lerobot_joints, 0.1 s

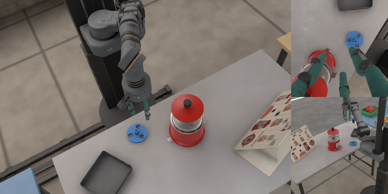R joints -57 80 50 36 -38 113 141, 586 -67 323, 2 -2 -100, -37 -93 2, 56. Torso joints 813. Base. Camera 1151 -234 1305, -52 18 -83, 47 88 -11
{"j1.pos": -56.6, "j2.pos": 79.8, "j3.pos": 50.1, "j4.pos": 35.9, "j5.pos": -38.2, "j6.pos": 113.0, "j7.pos": 141.2, "grip.pos": 44, "t1.pos": 813.0, "forward.pos": 0.0, "left.pos": 0.0, "turn_left.pos": 0.0}

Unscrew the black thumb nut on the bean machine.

{"j1.pos": -56.4, "j2.pos": 79.7, "j3.pos": 50.2, "j4.pos": 35.9, "j5.pos": -38.2, "j6.pos": 113.0, "j7.pos": 141.0, "grip.pos": 44, "t1.pos": 813.0, "forward.pos": 0.0, "left.pos": 42.6, "turn_left.pos": 0.0}
